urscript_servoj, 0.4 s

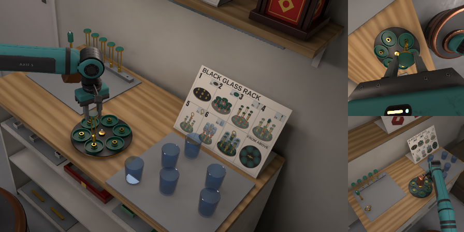R joints 53 -3 98 0 85 -115, 408 -452 184, 0 0 -100, -88 47 0, 38. Base. Camera -449 -1083 1064, 73 27 -63, 43 -90 11
servoj([0.9182, -0.0464, 1.7111, 0.0054, 1.4759, -1.9990])
rq_move(166)
set_base([0.000, 0.000, 0.0000])

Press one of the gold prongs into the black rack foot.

servoj([0.9177, -0.0458, 1.7402, 0.0057, 1.4463, -1.9988])
rq_move(255)
set_base([0.000, 0.000, 0.0001])
